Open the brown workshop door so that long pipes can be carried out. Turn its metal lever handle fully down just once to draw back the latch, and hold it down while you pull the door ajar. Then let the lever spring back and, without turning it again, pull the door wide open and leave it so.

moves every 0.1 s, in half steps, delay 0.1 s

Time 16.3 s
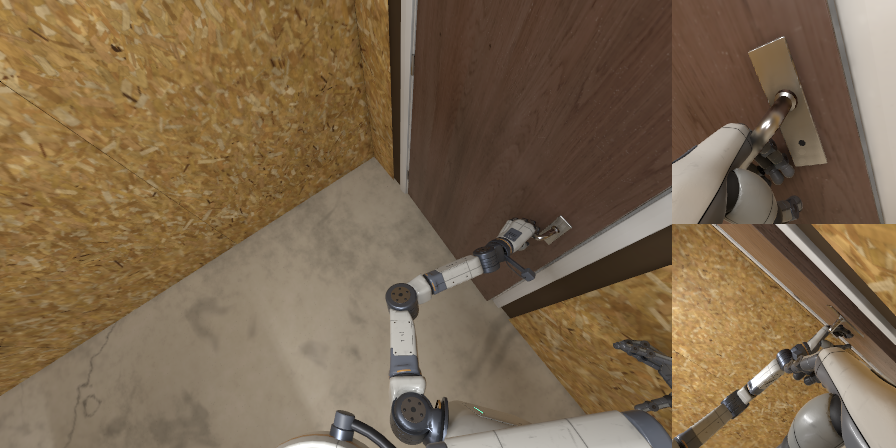C567 R620715239400505505505505600096t515488623i521606624m504606625r487607622l472604602e632759179 L602768333551585511446542427020t515471624i521436625m504436625r488435622l470430609e501731282

L422530457493510503500i500500501l502515498
L420530456493512505500
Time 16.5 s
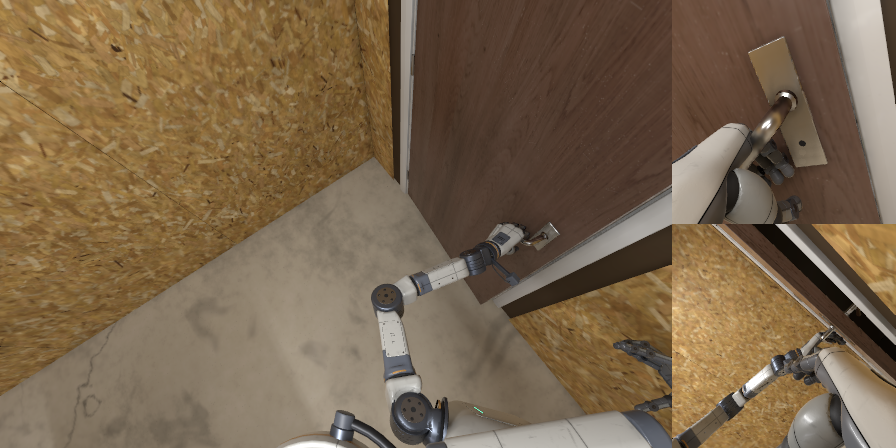C567 R620715239400505505505505600096t515488623i521606624m504606625r487607622l472604602e632759179 L594768329552585509443543430020t515471624i521436625m504436625r488435622l470432609e491730281

R502500500 L421530461493512505500l502514498
L427532464491510505500
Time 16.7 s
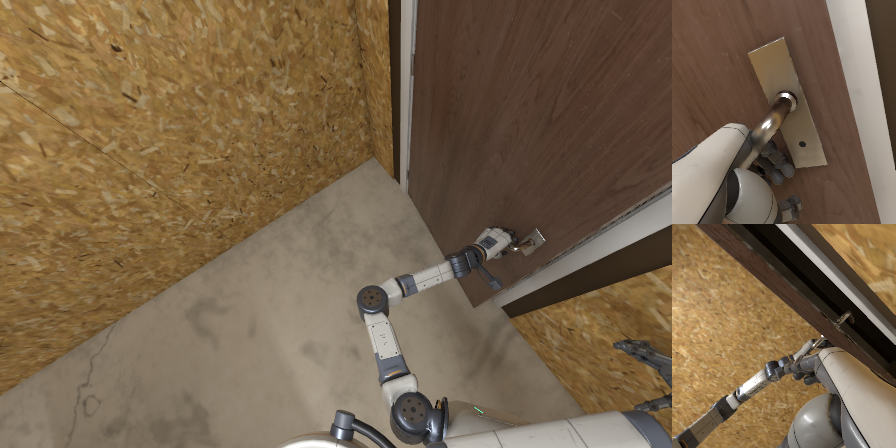C567 R620715239400505505505505600096t515488623i521606624m504606625r487607622l472604602e632759179 L585768326552585507439543434020t515471624i521436626m504436625r488435622l470434609e483725280

L435532465491508507500
L442532468495508507500
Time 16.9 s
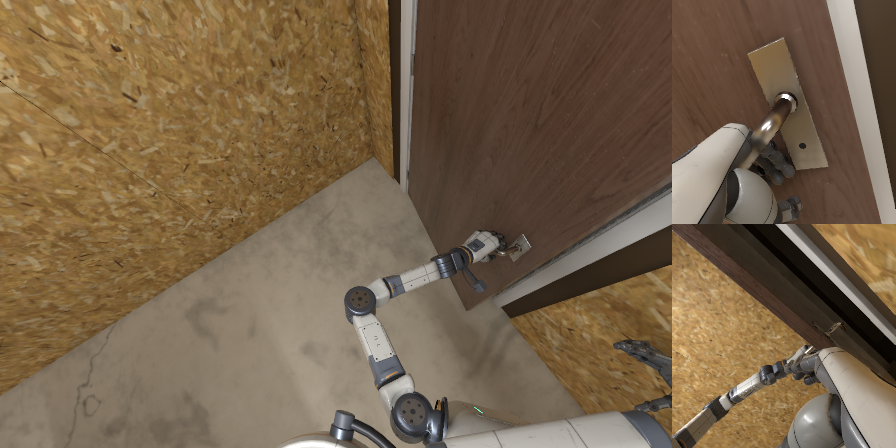C567 R620715239400505505505505600096t515488623i521606624m504606625r487607622l472604602e632759179 L577768324553585504436543436020t515471624i521436626m504436625r488435622l469436609e477719279

L455530478501506508500
L466528486509504510500
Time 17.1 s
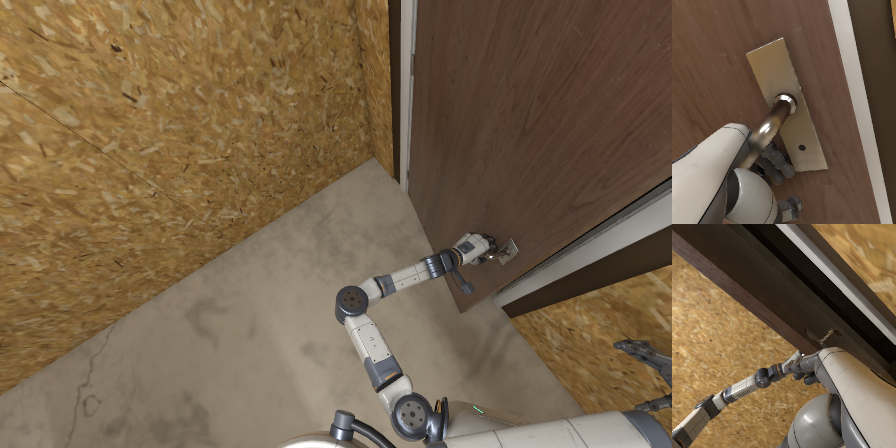C567 R620715239400505505505505600096t515488623i521606624m504606625r487607622l472604602e632759179 L571768322552585503434543438020t515471624i521436626m504436625r488435622l470440609e474713278

L476520498521504510500
L483516507531502511500m500499500l501501500
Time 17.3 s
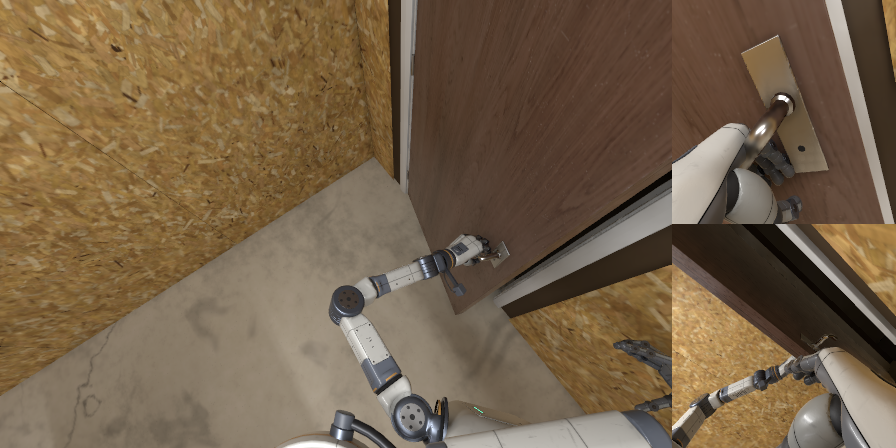C567 R620715239400505505505505600096t515488623i521606624m504606625r487607622l472604602e632759179 L568768322551586504433543440020t515471624i521436626m504437625r488435622l471443608e473713278

L484508514537500512500l500501500
L481502515538500512500l499498501
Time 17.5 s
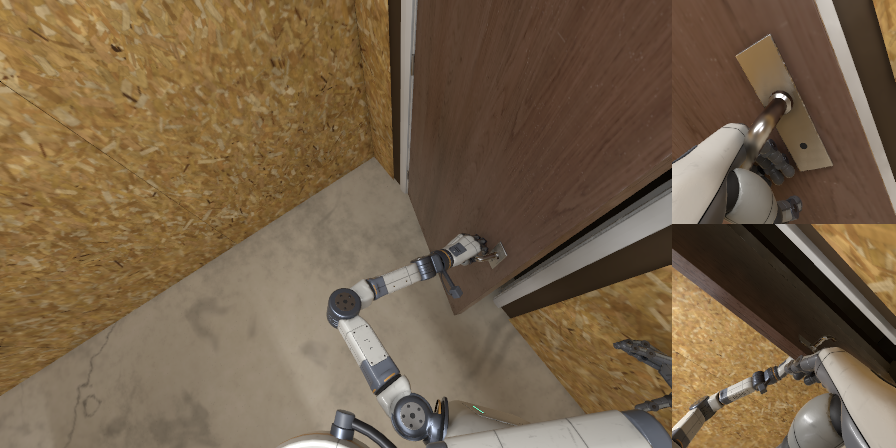C567 R620715239400505505505505600096t515488623i521606624m504606625r487607622l472604602e632759179 L566768324548587515430547447020t515471624i521436626m504436625r488435622l473444608e470718275

L481494515539500510500
L481490515539500508500l498496500
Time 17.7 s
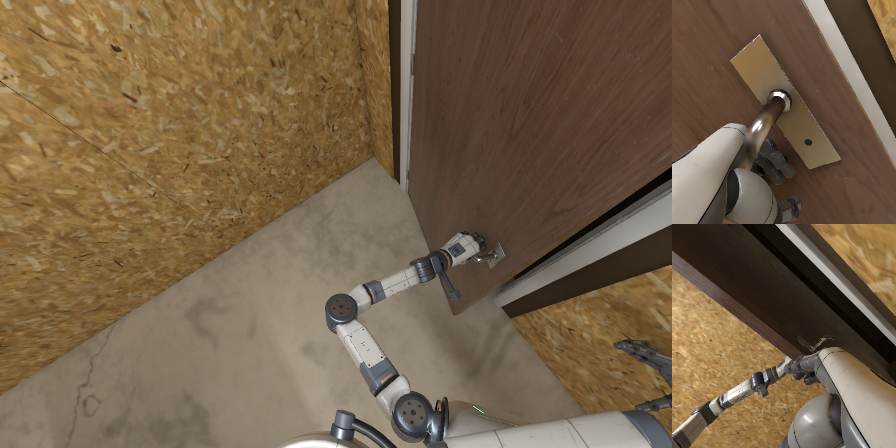C567 R620715239400505505505505600096t515488623i521606624m504606625r487607622l472604602e632759179 L564766327544586526427551454020t515471624i521436626m504436625r488435622l473443609e468721272

L482486511539500508500
L480480509537500508500l499494500
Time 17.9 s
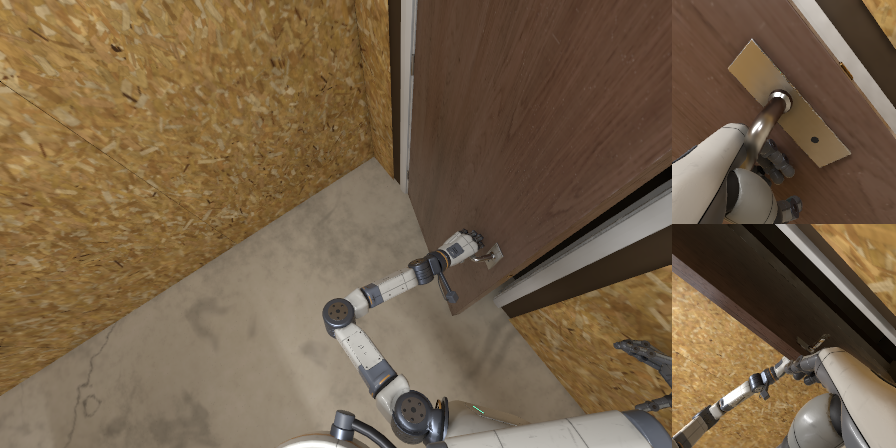C567 R620715239400505505505505600096t515488623i521606624m504606625r487607622l472604602e632759179 L563765328542584534426553459020t515471624i521436626m504436625r488435622l472441609e467723271

L483476507537500508500l500494501
L483476505537500508500l501495501
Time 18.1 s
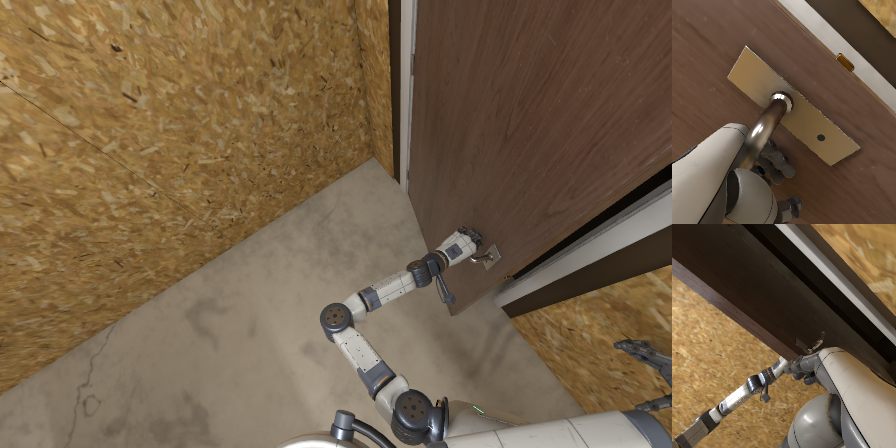C567 R620715239400505505505505600096t515488623i521606624m504606625r487607622l472604602e632759179 L560761330539579547423556468020t515471624i521436626m504436625r488435622l471437609e465727268

L485480504533502508500
L485486504526502504500l501499500
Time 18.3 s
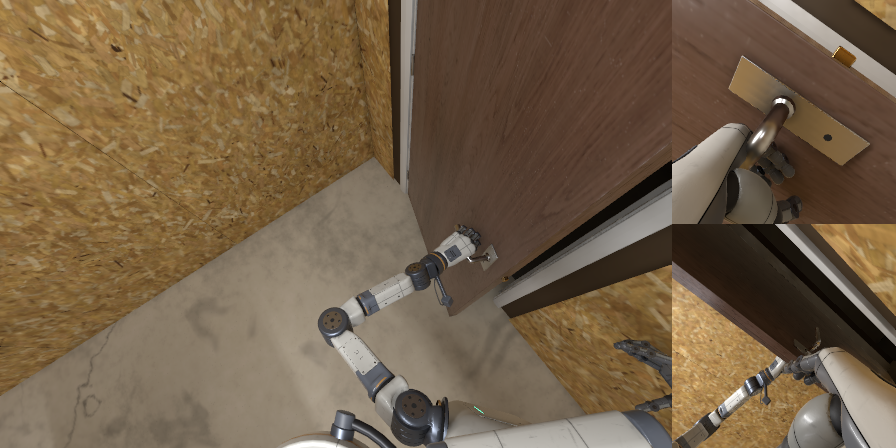C567 R620715239400505505505505600096t515488623i521606624m504606625r487607622l472604602e632759179 L558759331536574557421557476020t515471624i521436626m504436625r488435622l472434609e463729265

L478490500514504502500
L468498497504506501500
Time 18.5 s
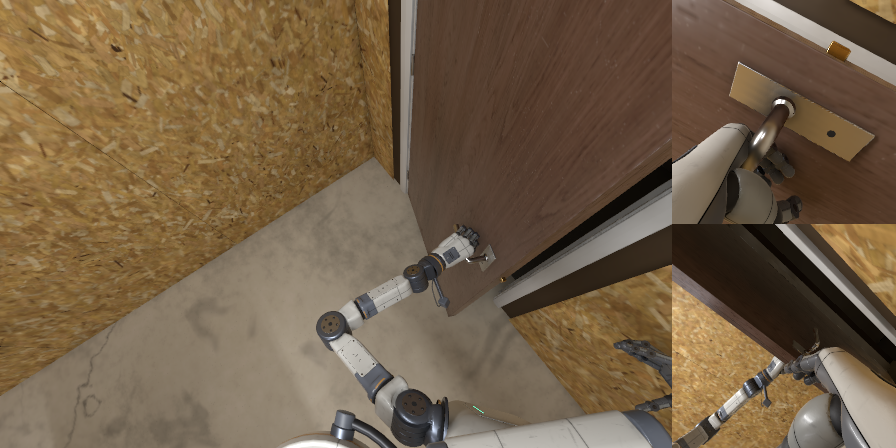C567 R620715239400505505505505600096t515488623i521606624m504606625r487607622l472604602e632759179 L557758331536570561420557480020t515471624i521436626m504436625r488435622l472434609e463730264

L456500495502508502500
L442500494501508504500
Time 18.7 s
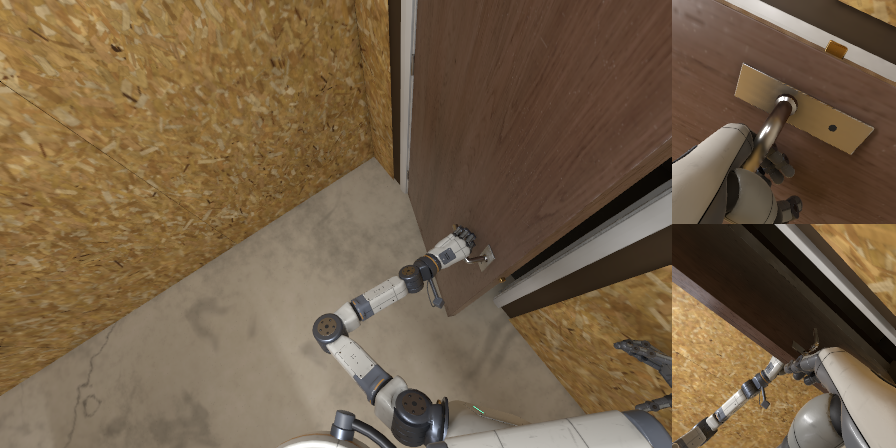C567 R620715239400505505505505600096t515488623i521606624m504606625r487607622l472604602e632759179 L553757331537570561419557484020t515471624i521436626m504436625r488435622l473430610e459725262

L430500496501510506500l500505499
L419500497501512506500
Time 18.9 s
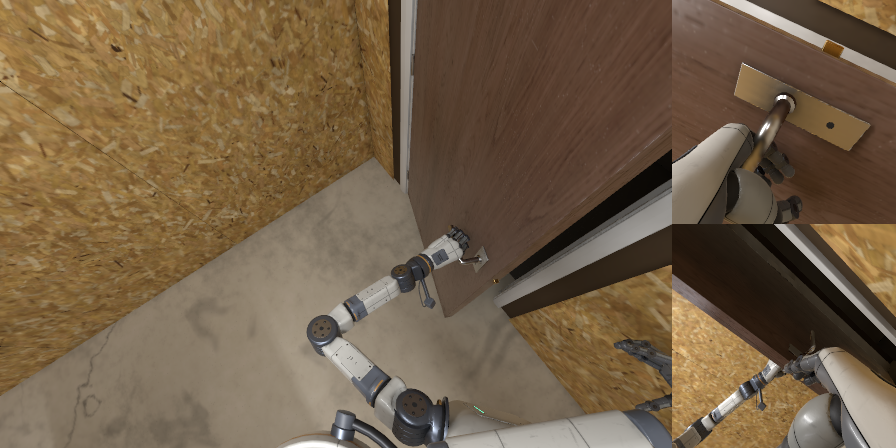C567 R620715239400505505505505600096t515488623i521606624m504606625r487607622l472604602e632759179 L546757330538570561417555488020t515471624i521436626m504436625r488435622l473430610e455718260

L411500501501512504500l499505499
L402500502502512502500
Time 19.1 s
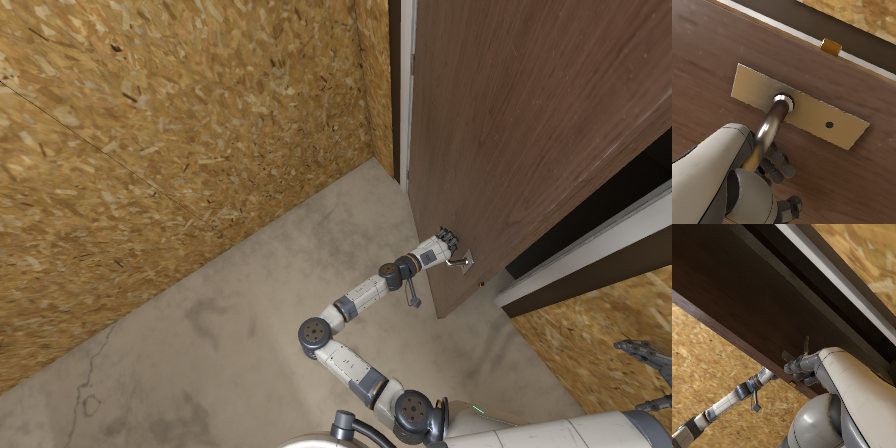C567 R620715239400505505505505600096t515488623i521606624m504606625r487607622l472604602e632759179 L537757330539570559416553492020t515471624i521436626m504436625r488435622l473432609e451712257

L398500505504512503500l499504500
L395500509505512505500
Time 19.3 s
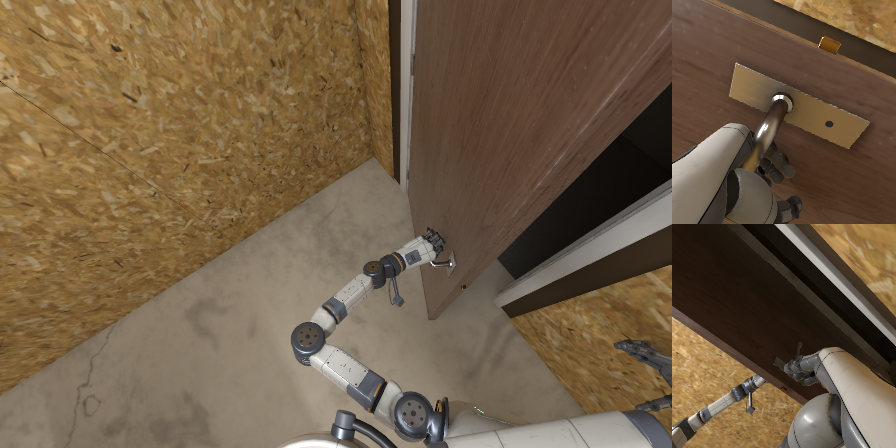C567 R620715239400505505505505600096t515488623i521606624m504606625r487607622l472604602e632759179 L527757329541570558415553497020t515471624i521436626m504436625r488435622l473433609e449709254

L401500512509512508500
L402500514511512510500
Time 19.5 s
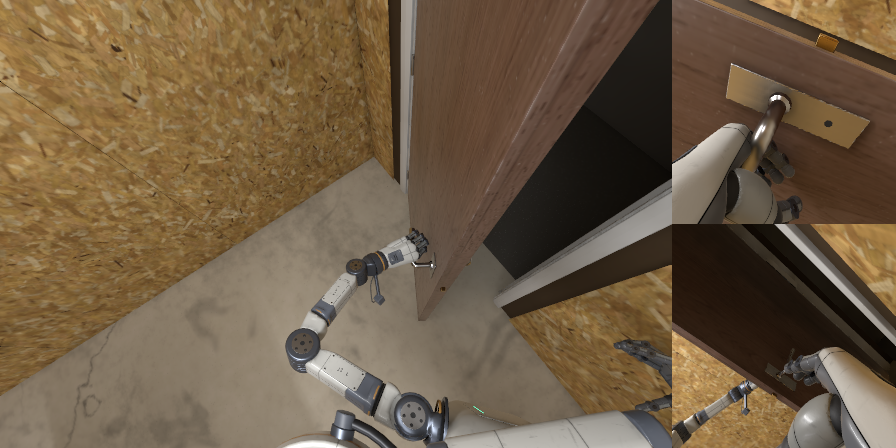C567 R620715239400505505505505600096t515488623i521606624m504606625r487607622l472604602e632759179 L515757330543569558414550503020t515471624i521436626m504436625r488435622l473435609e447708251

L410498518510510512500l499500500
L414498520512508514500l500498500
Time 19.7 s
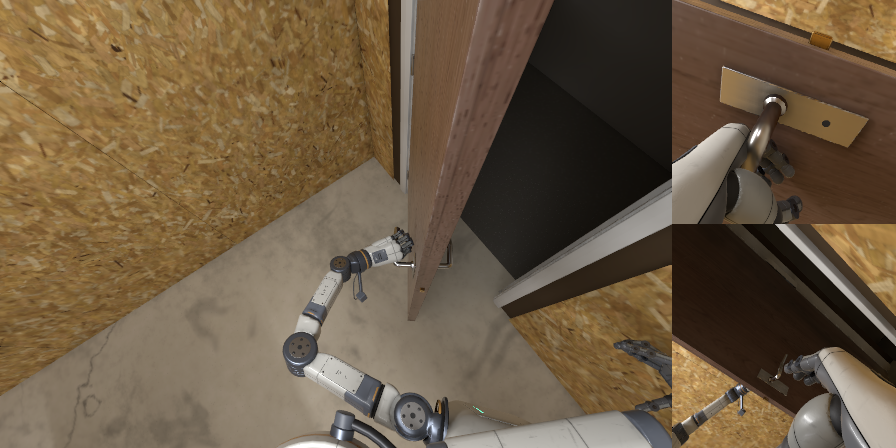C567 R620715239400505505505505600096t515488623i521606624m504606625r487607622l472604602e632759179 L505757332542569559412547509020t515471624i521436626m504436625r488435622l472436609e447708250

L421498521512510514500
L430498521508510511500
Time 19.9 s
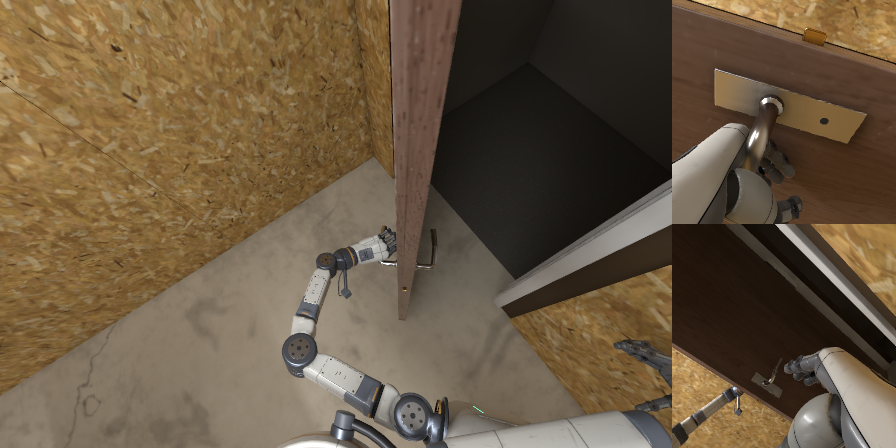C567 R620715239400505505505505600096t515488623i521606624m504606625r487607622l472604602e632759179 L495756334541568561410541514020t515471624i521436626m504436625r488435622l472434609e447708251

L438500520507508507500l500499500
L446500517505508505500
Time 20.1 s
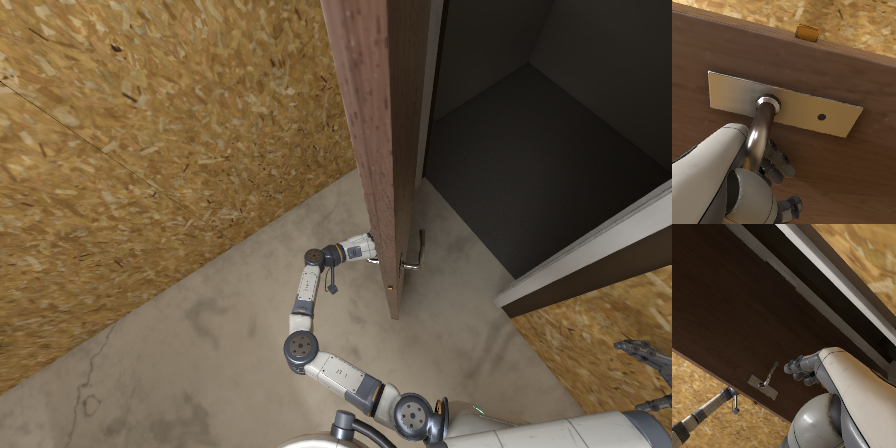C567 R620715239400505505505505600096t515488623i521606624m504606625r487607622l472604602e632759179 L487756336540568561409538518020t515471624i521436626m504436625r488435622l472434609e449709254

L455500515503506505500
L463502514504506503500t500506500i500494500m500494500r500494500l500494500
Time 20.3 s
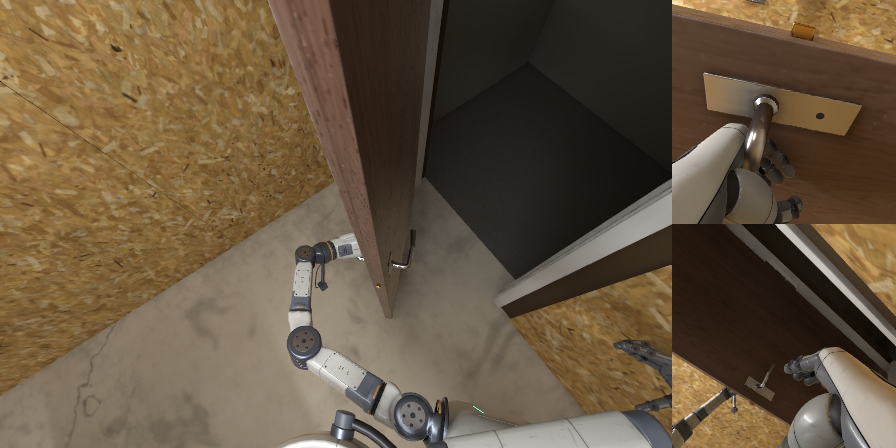C567 R620715239400505505505505600096t515488623i521606624m504606625r487607622l472604602e632759179 L482756338541567561409536522020t515471624i521436626m504436625r488435622l472433609e451710257

L469502513502506502500t500508500i500492500m500490500r500492500l500492500
L478500511m500490500
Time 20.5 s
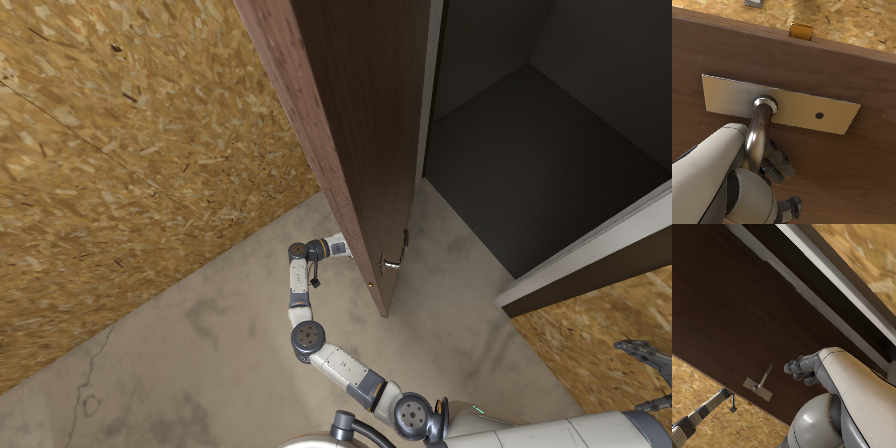C567 R620715239400505505505505600096t515488623i521606624m504606625r487607622l472604602e632759179 L478756339542567561409535524026t515474624i521433626m504433625r488432622l472430609e453711260

L489500506m499492501
L498500502500500500500
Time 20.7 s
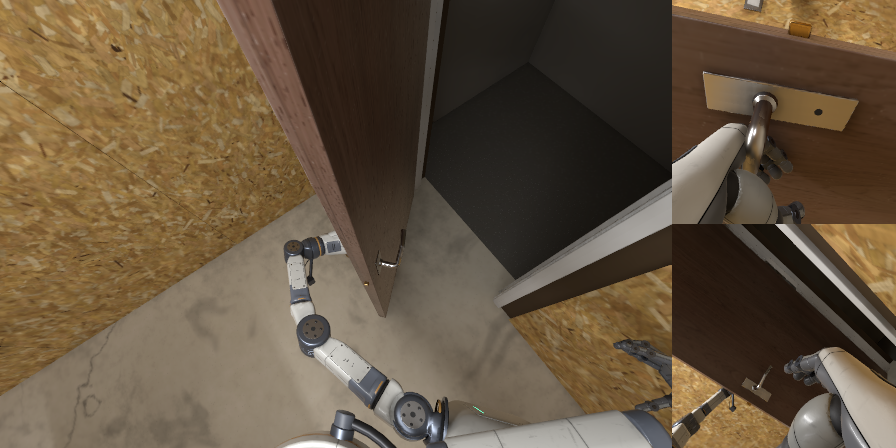C567 R620715239400505505505505600096t515488623i521606624m504606625r487607622l472604602e632759179 L476756340542567561410534525036t515478624i521428626m504427625r488428622l472426609e455712262

hold
Lm500499500
